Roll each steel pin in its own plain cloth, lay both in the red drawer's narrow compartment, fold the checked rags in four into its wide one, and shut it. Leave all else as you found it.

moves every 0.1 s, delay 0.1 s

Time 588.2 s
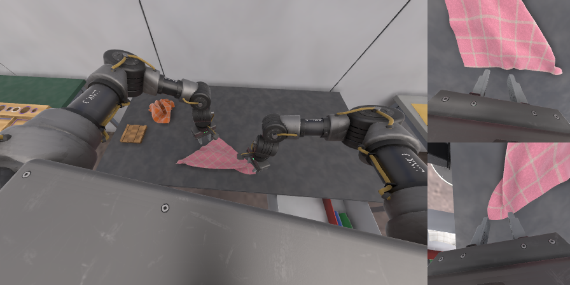C560 R547672314499600499482500598040e602578307 L490667350500600499414500450042e438567346 E512560

R500500500500555499504 L533510517501486500500
R500500500499555500500e500499500 L533512518501486500500
R500500499500544500500 L526511514501489500500
R500499500500525500500e499495502 L515506508
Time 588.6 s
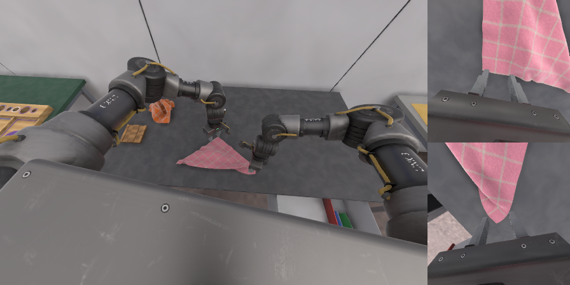C560 R547672314499600500550501587044e602577307 L503671356500600499424500435042e452571343 E512560

L504502502500498500503
L499500500500500499500
hold
L500500500
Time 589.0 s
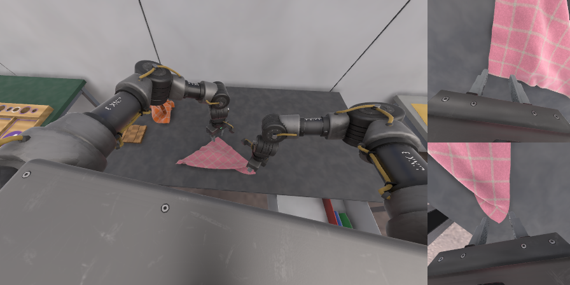C560 R547672314499600500556501583044e602577307 L504671357501600499425500434045e453572343 E512560

hold
hold
hold
hold
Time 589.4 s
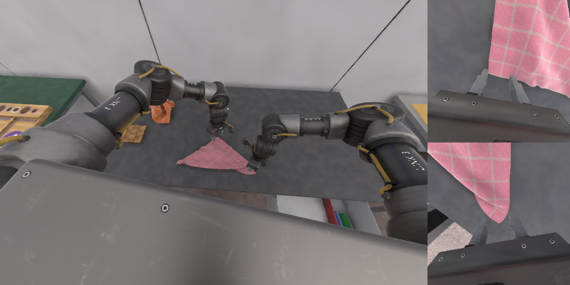C560 R547672314499600500556501583044e601577307 L504671357501600500425500434045e452572343 E512560

R500505500500504500500 L499506500500499500500
R500510500500509500500 L500512500500498501500
R500514500500512500500 L500516500500497501500
R500513500500511500500 L501515500
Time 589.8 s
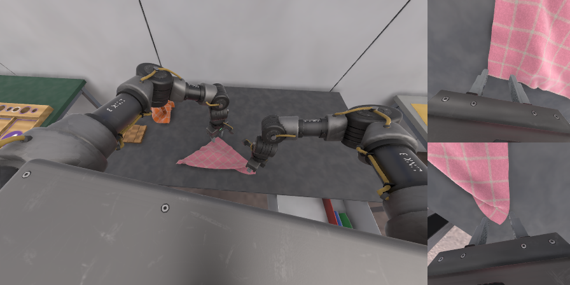C560 R547675314499600500563501577044e601580306 L504675357500600499426500432045e454574342 E512560

R500509499500507500500 L500510500
hold
hold
hold
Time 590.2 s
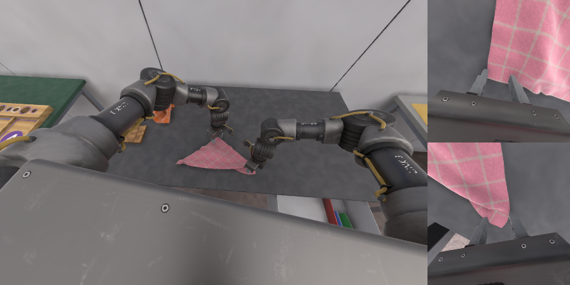C560 R547677314499600500568501573044e601581306 L504678357500600499427500432045e455576341 E512560

R500500499500507500500 L499500500500499500500
R500500498500514500500 L499501500
R500500497500518500500
R499500497500518500500 L499501500
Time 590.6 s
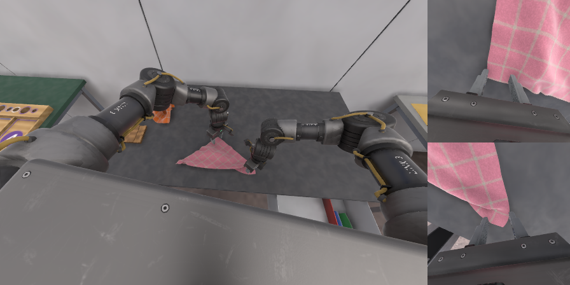C560 R547677313499600500578501562044e602583305 L504678357500600499427500431045e454576341 E512560

R499501497500518500500 L499501500
R500501497499518500500 L498501500
R500501497499518500500 L498501500500499500500
R499500497500518500500e500501500
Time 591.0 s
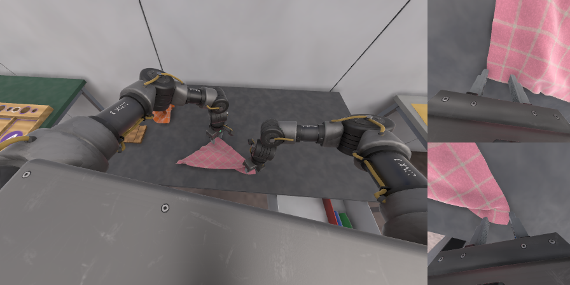C560 R547678312499600499591501542044e602585304 L503678357500600500428500431045e454577341 E512560

R499500497500518500500 L499501500
R499500497500517500500 L499501500
R500501497500518500500 L499501500
R500501497500517499500 L499501499
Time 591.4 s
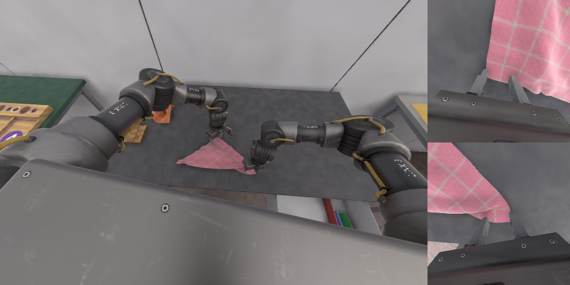C560 R546677311499600499598501519044e603585303 L503679357500600499428500431045e454577341 E512560

R500500498500511500500
hold
R500500500500501500500
L500500500
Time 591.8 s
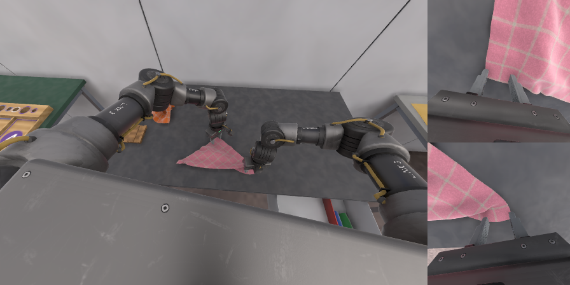C560 R546677311499600500600501509044e603586303 L502679357500600499428500431045e453577341 E512560

hold
hold
R500504500 L500502500
R500509500 L500505500
R500510500 L500506500
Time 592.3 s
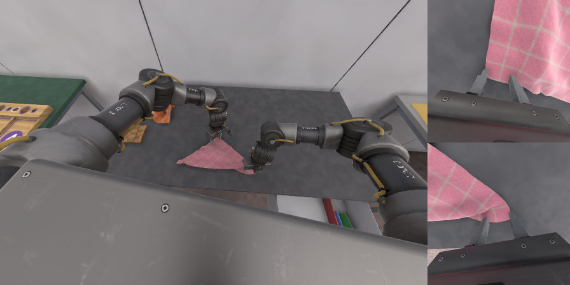C560 R547679311499600499600501508044e602587303 L502679357500600499428500431045e454578341 E512560

R499507500 L500505500
L500503500
L499502500500499500497
hold
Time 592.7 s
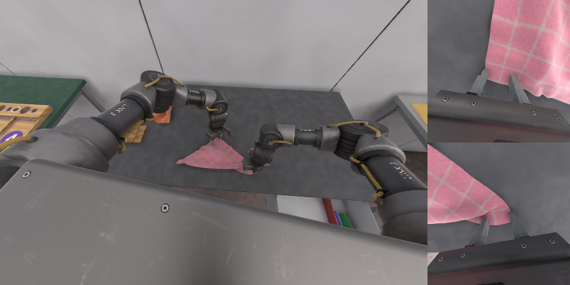C560 R546681311499600500600501509044e602588303 L503680357500600500428500431045e454578341 E512560

L499502500500500500500
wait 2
L500502500
hold
L500502500500500500503
hold
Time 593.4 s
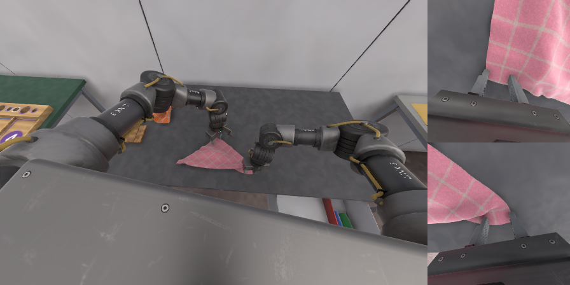C560 R546681311499600500600501509044e602588303 L503680357500600500428500430042e454578341 E512560

R500502500500500500493 L500502500500500500496
hold
hold
L499502500500500500493
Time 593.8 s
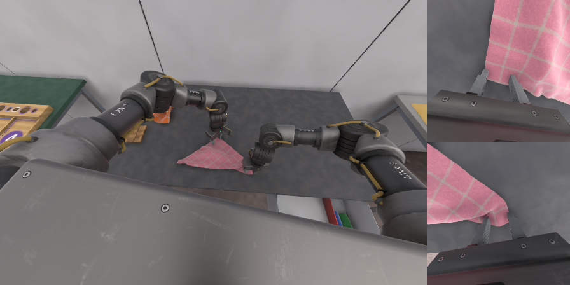C560 R546681311500600500600500509037e602588303 L503680357500600500428500430039e454578341 E512560

hold
hold
R501502500500500500495 L500502500500500500495
hold
